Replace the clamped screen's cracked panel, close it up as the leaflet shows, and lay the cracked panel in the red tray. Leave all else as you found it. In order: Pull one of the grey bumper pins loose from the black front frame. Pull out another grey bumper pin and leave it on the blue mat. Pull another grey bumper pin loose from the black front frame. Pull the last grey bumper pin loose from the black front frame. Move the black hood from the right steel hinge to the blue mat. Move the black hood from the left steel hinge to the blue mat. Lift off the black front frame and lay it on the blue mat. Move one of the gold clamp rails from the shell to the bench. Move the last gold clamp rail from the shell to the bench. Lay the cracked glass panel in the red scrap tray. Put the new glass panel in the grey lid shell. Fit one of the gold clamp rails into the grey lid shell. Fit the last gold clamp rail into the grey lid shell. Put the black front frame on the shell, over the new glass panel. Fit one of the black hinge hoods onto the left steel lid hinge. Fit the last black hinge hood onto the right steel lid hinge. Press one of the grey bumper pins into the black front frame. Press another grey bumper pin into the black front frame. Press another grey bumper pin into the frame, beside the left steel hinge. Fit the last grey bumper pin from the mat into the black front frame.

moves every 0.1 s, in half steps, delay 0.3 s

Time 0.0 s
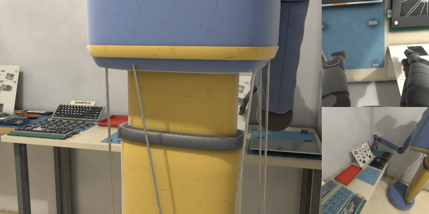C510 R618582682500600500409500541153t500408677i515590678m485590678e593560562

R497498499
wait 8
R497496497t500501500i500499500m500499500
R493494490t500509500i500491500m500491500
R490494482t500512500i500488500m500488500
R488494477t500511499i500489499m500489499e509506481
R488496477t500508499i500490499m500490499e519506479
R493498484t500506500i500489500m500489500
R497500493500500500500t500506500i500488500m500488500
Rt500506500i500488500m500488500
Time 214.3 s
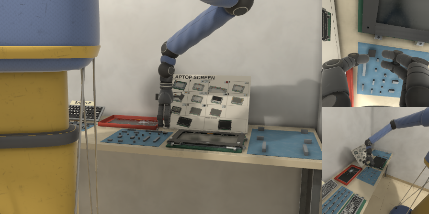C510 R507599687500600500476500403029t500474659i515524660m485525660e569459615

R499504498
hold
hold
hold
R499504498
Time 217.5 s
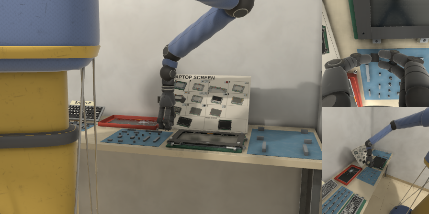C510 R510601684500600500460500408016t500479659i515516660m485518660e570460613

R547488442498540501500
R548496444498540501500
R552496438497540499500
R554498433497538499500
R555496432497538499500
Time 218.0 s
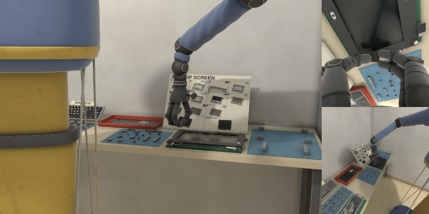C510 R524594669501600499431499427016t500479659i515516660m485518660e580452597

R555496432498540501500
R556496434498540501500
R556498434497538499500
R554498435497538499500
R554498435499540498500
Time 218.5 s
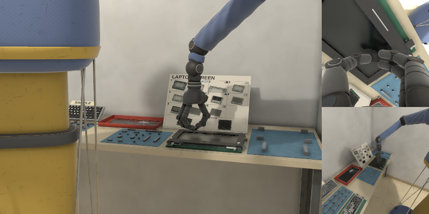C510 R537594654501600497412499453016t500479659i515516660m485518660e587446581

R555496432499540498500
R557496431498540501500
R556498434498538501500
R552498438499538498500
R546500445499536498500
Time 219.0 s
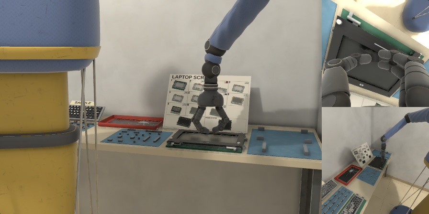C510 R553594635500600495400500491016t500479659i515516660m485518660e591437566

R538508453500530500500
R533516460500524500500
R519518474500514500500
R509514490500506500500i500497499m500495498
hold
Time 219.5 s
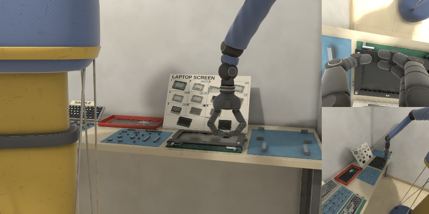C510 R566595621498600495403500523015t500479659i515516660m485518660e593430555

R498500496
hold
hold
R497502499
R497510499
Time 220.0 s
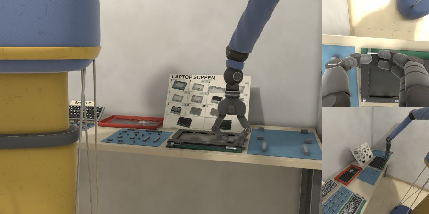C510 R569599617498600494405500530015t500479659i515515660m485518660e593429555

R498512496
R498508496
R497506499
R497504499
R497502499
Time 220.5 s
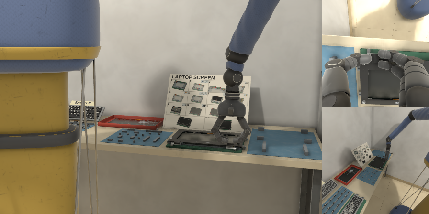C510 R569601617498600494405500530015t500479659i515515660m485518660e593430556

R497504499
hold
hold
R499502498
hold
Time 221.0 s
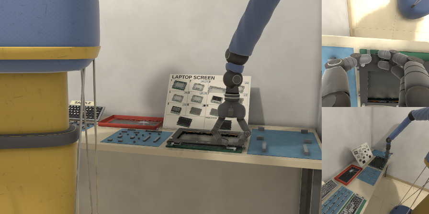C510 R569602617498600494405500530015t500479659i515515660m485518659e592431556

hold
hold
R499496498
R499490498
R497488499
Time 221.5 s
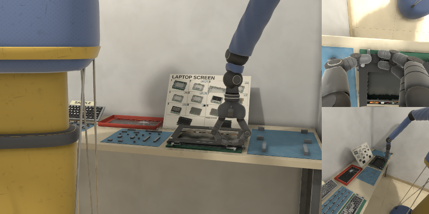C510 R569602617498600494405500530015t500479659i515515660m485518659e592431556

R497486499
R497488499
hold
hold
hold
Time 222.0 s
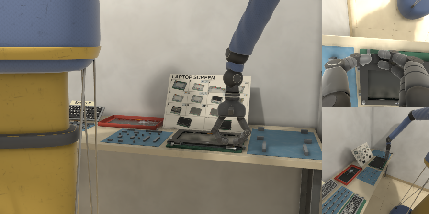C510 R569600617498600494405500530015t500479659i515515660m485517660e593430556

R498498496
R498500496
R498502496
R497506497
R497506497
R499506498
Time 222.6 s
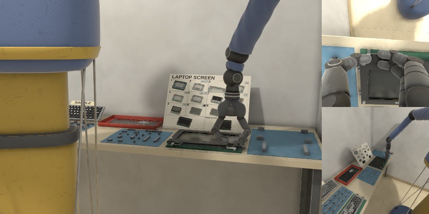C510 R569600617498600494405500530015t500479659i515515660m485517660e593430555

R499504498
hold
hold
hold
R499500498
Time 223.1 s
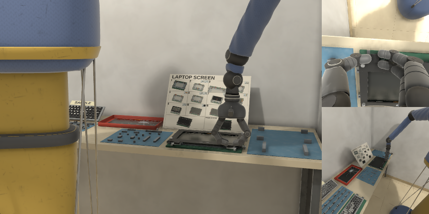C510 R569602617498600494405500530015t500479659i515515660m485517660e592431557

R499504498
R497506499
R499504498
R500504500
hold
R500502500
hold
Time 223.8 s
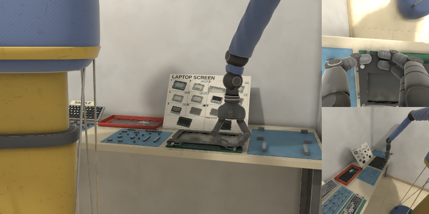C510 R569603617498600495405500530015t500479659i515515660m485518659e592432557

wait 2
R499500498t500504498i500499499m500497499
Rt500501499i500499500m500499500
Rt500499500i500501500m500501500
Rt500497500i500502500m500502500
Rt500496500i500504500m500504500
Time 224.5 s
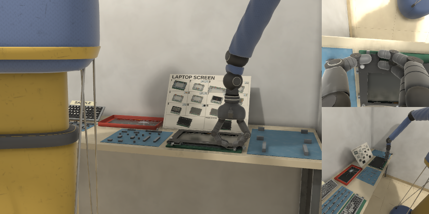C510 R569603617498600495405500530015t500479659i515515660m485518659e592432557

Rt500495500i500506500m500505501
Rt500497500i500511500m500508502
Rm500509502
Ri500504500m500508503
Rm500507503
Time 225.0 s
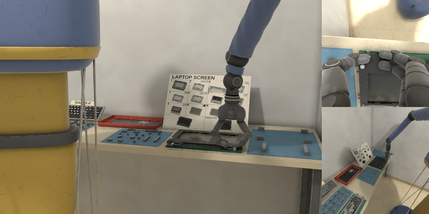C510 R569604617498600495405500530024t500474658i515519660m485520658e592432557

Rm500506503
R498494496505500498500m500506503
R498490496511500495500m500506504
R498486495509500496500m500504503
R498482496m500500501
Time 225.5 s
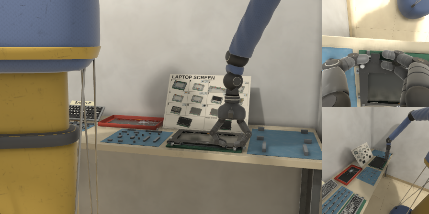C510 R569603617498600495405500530030t500473658i515525660m485526658e592432557

R508484492m500495499
R513490485m500495498
R518498481m500496498e503498486
R521502482m500498499e503502488
R512506488
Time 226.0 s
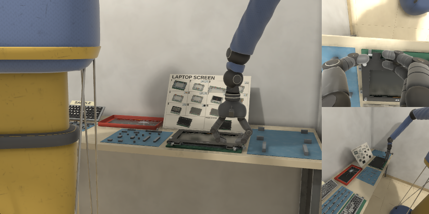C510 R570601616500600500405500530032t500473658i515525660m485528662e593428553

R504508494
R497510497
R497508499
hold
hold
